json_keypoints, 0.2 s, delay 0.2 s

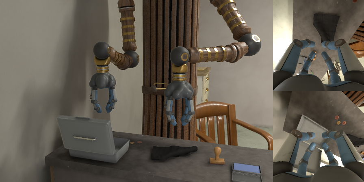R 541 -176 205, 0 -1 -100, 22 97 -1, 40, tips 0 -30 179, 30 0 179, 0 30 179, -30 0 179. L 554 199 186, 0 0 -100, -46 -89 0, 39, tips 0 30 179, 30 0 179, 0 -29 179, -30 0 179. Camera 1720 426 577, -92 -33 -21, -34 94 -1
{"right": {"points": [540.3, -175.0, 325.4, 534.0, -205.1, 205.6, 547.4, -147.0, 205.1], "thumb": [0.0, -29.7, 178.8], "index": [29.6, 0.0, 178.8], "middle": [0.0, 29.6, 178.8], "ring": [-29.6, 0.0, 178.8]}, "left": {"points": [554.4, 198.3, 306.3, 540.3, 172.5, 186.2, 567.8, 225.1, 186.4], "thumb": [0.0, 29.7, 179.0], "index": [29.8, 0.0, 178.7], "middle": [0.0, -29.3, 178.7], "ring": [-29.8, 0.0, 178.6]}}

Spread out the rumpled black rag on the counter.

{"right": {"points": [528.7, -83.7, 295.8, 517.5, -111.9, 175.9, 538.5, -56.1, 175.7], "thumb": [0.0, -30.5, 178.0], "index": [29.3, 0.0, 178.9], "middle": [0.0, 29.3, 178.9], "ring": [-29.3, 0.0, 178.9]}, "left": {"points": [552.7, 210.4, 296.0, 532.0, 188.5, 176.1, 573.2, 231.6, 175.9], "thumb": [0.0, 29.5, 179.0], "index": [29.8, 0.0, 179.4], "middle": [0.0, -29.8, 179.4], "ring": [-30.0, 0.0, 179.4]}}
